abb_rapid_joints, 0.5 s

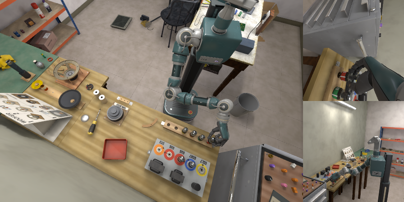R joints 43 4 -58 102 -4 -90 0, 560 93 78, 46 -45 -76, 70 72 0, 23, tips 15 27 124, 24 65 126, 6 64 126, -10 42 56, -22 42 51. Torso joints 646. Base. Camera 765 -242 891, -43 -7 -90, -18 98 1
MoveAbsJ [42.9,4.4,-58.3,102.2,-3.9,-90.2,0.0], vmax, fine, tool0;
g_MoveTo 22.9;
Set_thumb [14.6,26.6,124.5];
Set_index [24.0,65.2,125.8];
Set_middle [6.2,63.8,125.7];
Set_ring [-9.7,42.1,56.1];
Set_little [-22.0,41.8,50.7];
Set_torso [645.7];
Set_base [0.0,0.0,0.0];

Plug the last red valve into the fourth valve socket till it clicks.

MoveAbsJ [45.9,16.8,-51.0,109.9,19.8,-78.1,-19.2], vmax, fine, tool0;
g_MoveTo 7.9;
Set_thumb [16.5,40.1,120.6];
Set_index [22.9,58.0,123.7];
Set_middle [5.9,57.2,123.4];
Set_ring [-9.8,41.9,56.4];
Set_little [-21.3,41.1,51.2];
Set_base [0.1,0.0,0.0];
